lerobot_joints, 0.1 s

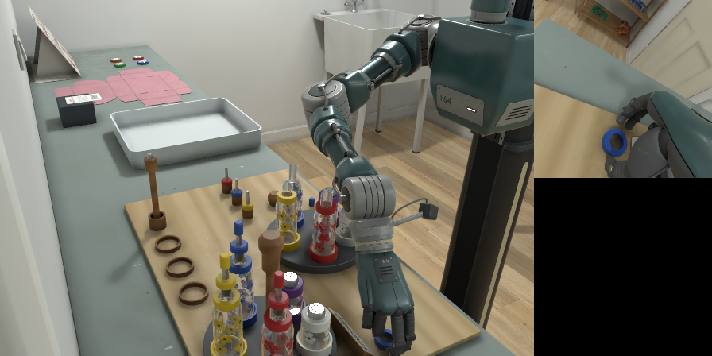R joints 73 -9 -90 63 74 -48 -1, 500 313 35, 0 -1 -100, 26 96 -1, 48, tips 15 15 124, 24 78 125, 6 79 125, -10 40 66, -21 39 59. Torso joints 627. Base. Camera 930 747 621, -39 -79 -47, -90 44 0
{"j1.pos": 72.6, "j2.pos": -9.4, "j3.pos": -90.4, "j4.pos": 63.4, "j5.pos": 74.2, "j6.pos": -48.0, "j7.pos": -1.4, "grip.pos": 50, "thumb_x.pos": 15.1, "thumb_y.pos": 15.1, "thumb_z.pos": 124.3, "index_x.pos": 24.2, "index_y.pos": 78.1, "index_z.pos": 125.4, "middle_x.pos": 5.9, "middle_y.pos": 79.0, "middle_z.pos": 125.3, "ring_x.pos": -9.7, "ring_y.pos": 40.2, "ring_z.pos": 66.2, "little_x.pos": -21.2, "little_y.pos": 39.3, "little_z.pos": 59.3, "t1.pos": 627.4, "forward.pos": 0.0, "left.pos": 0.0, "turn_left.pos": 0.0}

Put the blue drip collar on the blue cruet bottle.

{"j1.pos": 71.8, "j2.pos": -9.6, "j3.pos": -90.7, "j4.pos": 62.8, "j5.pos": 73.9, "j6.pos": -47.5, "j7.pos": -1.8, "grip.pos": 43, "thumb_x.pos": 15.1, "thumb_y.pos": 19.0, "thumb_z.pos": 124.3, "index_x.pos": 24.2, "index_y.pos": 73.2, "index_z.pos": 125.4, "middle_x.pos": 5.9, "middle_y.pos": 74.1, "middle_z.pos": 125.2, "ring_x.pos": -9.8, "ring_y.pos": 40.3, "ring_z.pos": 66.2, "little_x.pos": -21.0, "little_y.pos": 39.1, "little_z.pos": 59.1, "t1.pos": 627.4, "forward.pos": 0.0, "left.pos": 0.0, "turn_left.pos": 0.0}
